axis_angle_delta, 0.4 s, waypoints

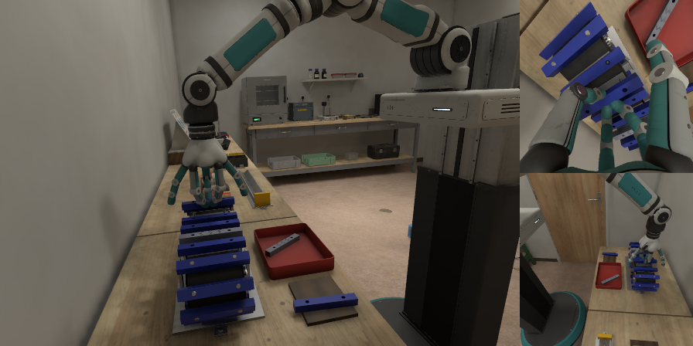R 733 50 174, 0 0 -100, 4 100 0, 14, tips 0 -15 145, 89 -29 145, 8 12 145, -8 12 145, -89 -29 146. Base. Camera 763 703 407, -23 -94 -26, -97 25 -4

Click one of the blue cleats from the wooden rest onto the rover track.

position: 0.0 -0.1 -0.4; rotation: -0.21 -0.96 -0.18 0.3; gripper: 0.0; thumb: 0.0 2.7 -2.1; index: 0.0 0.0 0.0; middle: -0.9 -2.3 -1.6; ring: 0.9 -2.3 -1.6; little: 0.0 0.0 0.0
base: 0.0 0.0 0.0
